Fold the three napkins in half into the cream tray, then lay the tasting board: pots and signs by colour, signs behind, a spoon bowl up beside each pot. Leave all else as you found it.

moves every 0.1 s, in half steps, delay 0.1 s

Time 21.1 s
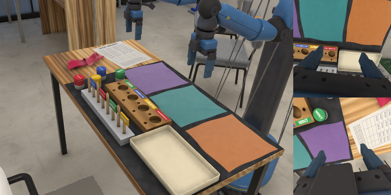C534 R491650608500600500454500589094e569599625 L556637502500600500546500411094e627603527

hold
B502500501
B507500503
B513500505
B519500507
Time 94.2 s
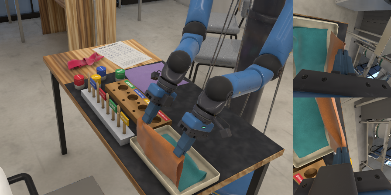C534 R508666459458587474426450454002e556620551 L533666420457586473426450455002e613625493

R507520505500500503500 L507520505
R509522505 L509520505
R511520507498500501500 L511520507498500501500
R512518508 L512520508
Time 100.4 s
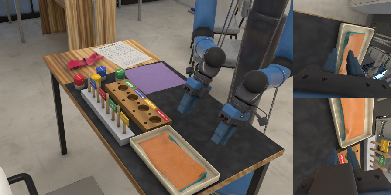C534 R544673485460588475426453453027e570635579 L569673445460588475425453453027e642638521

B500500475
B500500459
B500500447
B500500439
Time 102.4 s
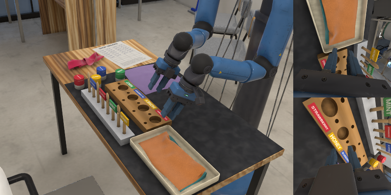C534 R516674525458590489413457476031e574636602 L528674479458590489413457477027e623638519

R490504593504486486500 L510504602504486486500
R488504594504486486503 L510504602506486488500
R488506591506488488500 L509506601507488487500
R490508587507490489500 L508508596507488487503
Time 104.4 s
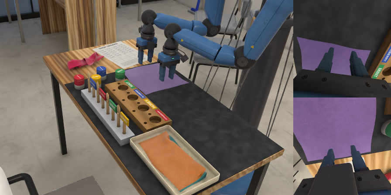C534 R508685607498600498415497447045e587638620 L533685567497600498416497447043e605635532

R498532530 L497532531
R498530517502500499500 L500530516
R501526507502500499500 L501526507
R501522502 L501524502
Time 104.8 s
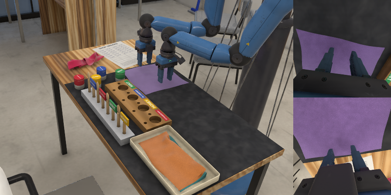C534 R507693614500600499415500447045e587638620 L533693574500600499416500446043e602634535

R500518500 L500518500
R500514500 L500514500502500499500
R500508500 L500508500
R500504500 L500506500
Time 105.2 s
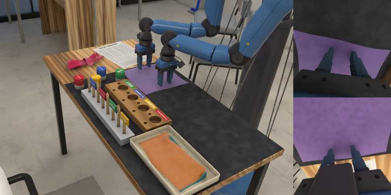C534 R507697614500600500415500447045e587638620 L533697574500600500416500446043e602634535

hold
hold
hold
R500502500
R500504500 L502502499
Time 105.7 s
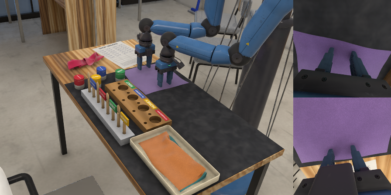C534 R507698614500600500415500447045e587638620 L532698574500600500416500446043e602634535

R500504500 L502506499
R500504500 L500506500
R502506499 L500506500
R502506499 L500506500
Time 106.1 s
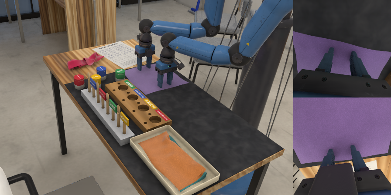C534 R507699614500600500415500447045e587638620 L533699574501600500416500446043e602634535

R500508500
hold
R502506499499500498493 L500506500500500500496
hold
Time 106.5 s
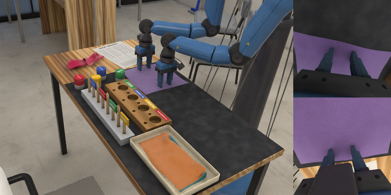C534 R507699614500600500415500447045e587638620 L533699574500600500416500446043e602633536

hold
hold
L500504500
hold
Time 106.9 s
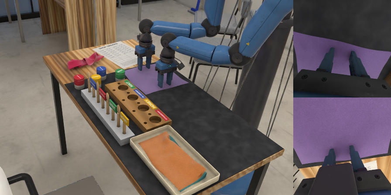C534 R507699614500600500415500447039e587638620 L533699574500600500416500446040e602634536

R500504500500500500495 L500506500500500500494
hold
R500506500
L499504498
R500506500499500498493 L499504498500500500494
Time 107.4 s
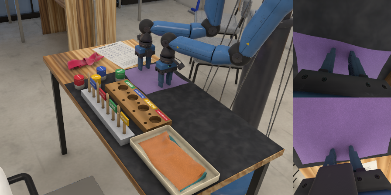C534 R507699614500600500415500447035e587638620 L533699574500600500416500446035e602634536

hold
L500506500
hold
R500506500500500500496 L500506500500500500495
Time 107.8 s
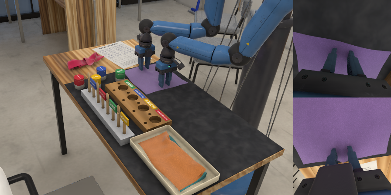C534 R507699614500600500415500447029e586638620 L533699574500600500416500446030e602634536

hold
hold
hold
R500504500500500500493 L500504500500500500494
hold
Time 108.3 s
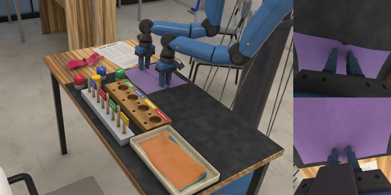C534 R507699614500600500415500447021e587638620 L533699574500600500416500446021e602634536

R500506500
L500506500
R500506500499500498495 L500506500500500500495
hold
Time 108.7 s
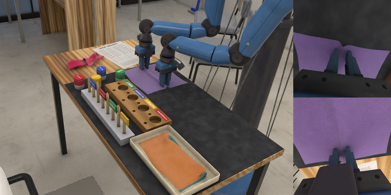C534 R507699614500600500415500447017e587638620 L533699574500600500416500446017e602634536

hold
L499504498
R500506500500500500494 L499504498500500500493
hold
L500506500
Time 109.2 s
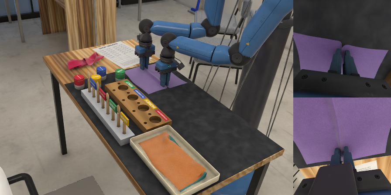C534 R507699614500600500415500447012e587638620 L532699574500600500416500446011e602634536

hold
R500504500500500500496 L500506500500500500497
R500506500
R500506500500500500503
hold
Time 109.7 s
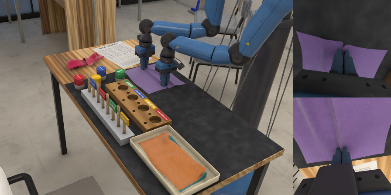C534 R507699614500600500415500447006e587638620 L532699574500600499416500446007e602633536

R500506500499500498495
hold
hold
hold
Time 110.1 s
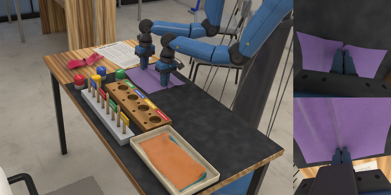C534 R507699614500600500415500447007e586638620 L532699574500600499416500446007e602633536

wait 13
L500508500
R500508500
L500506500
R500506500
hold
hold
hold
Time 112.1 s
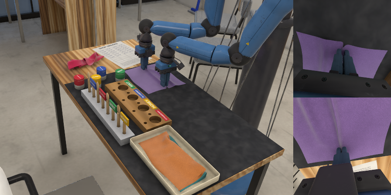C534 R507699614500600500415500447002e587638620 L532699574500600499416500446007e602633536

hold
hold
hold
hold
hold
hold
hold
R500508500
hold
R500506500
hold
hold
hold
hold
hold
hold
hold
hold
hold
hold
R500508500
hold
R500506500
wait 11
R500508500
hold
hold
hold
R500506500
hold
hold
hold
hold
hold
hold
hold
hold
hold
hold
L500502500
hold
L502502499502500499495
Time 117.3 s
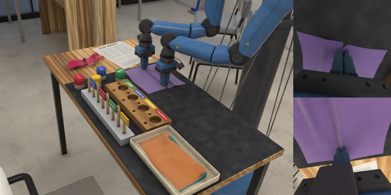C534 R507699614500600500415500447002e587638620 L532699574500600499416500446006e602633536

L502502499
hold
hold
hold
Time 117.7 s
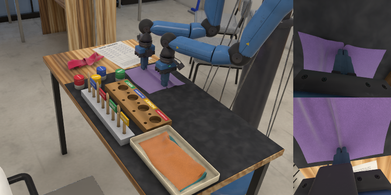C534 R507699614500600500415500447002e587638620 L532699574500600500416500446002e602634535

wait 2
L500500500
R500502500 L500498500
R500498500 L500494500
R500490500 L500488500
R502482499 L502482499
R502478499 L502478499
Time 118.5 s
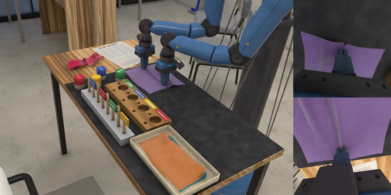C534 R507698614500600500415500447002e587638620 L532697574500600500416500446002e602634535

R502474499500498500500 L500474497
R500470500 L500470497498502501500
R500470497 L500468497
R500468497 L500466497
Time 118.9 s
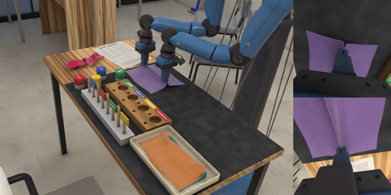C534 R507692614500600500416500446002e587638620 L533692574500600500415500447002e603634535

R500466497500500503500 L500466497
R500466497498500504500 L500466497498500501500
R502466496498500504500 L500466497497500505500
R501466494497500505500 L501468494495500507500
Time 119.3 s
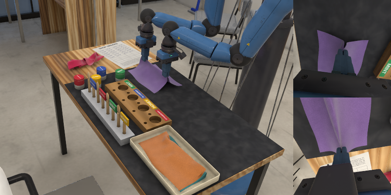C534 R507685613499600499416498446002e587638620 L533684573499600499415499447002e603634535

R501468494495500507500 L502468493495500507500
R501468494495500507500 L501468494495500507500
R499470493495500507500 L501468492495500507500
R500470490495500507500 L500470490495500507500
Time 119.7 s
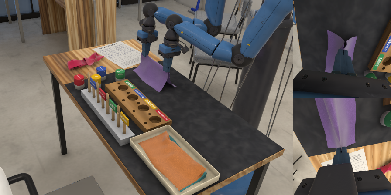C534 R507677612494600496416492446002e588638620 L533677572494600496415493447002e604634535

R498470488498500507500 L497472487495500507500
R496470485498500507500 L496472485497500505500
R493472482495500507500 L495472481497500505500
R492474481495500507500 L494474479495500507500
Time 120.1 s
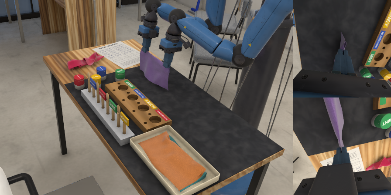C534 R507670609489599493416487447002e589638620 L532670569489599493416487447002e605635535

R493478482495500507500 L493478482495500507500
R495482484497500505500 L495482484497500505500
R494486487498500504500 L496486485497500505500
R496488488497500502500 L496488488
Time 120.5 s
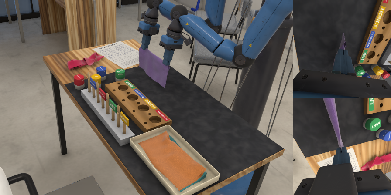C534 R506666605484598490417481447002e589638620 L531665565484598490417481448002e605635534

R497492492 L497492492498500501500
R498496497 L498494497
R499498498501500502500 L499498498498500501500
hold
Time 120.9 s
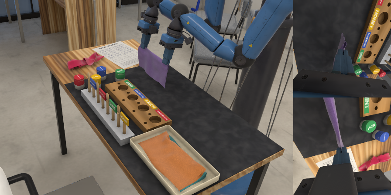C534 R505664604483598489417479447002e587638620 L530663563483598489417480448002e605635534

hold
hold
hold
hold
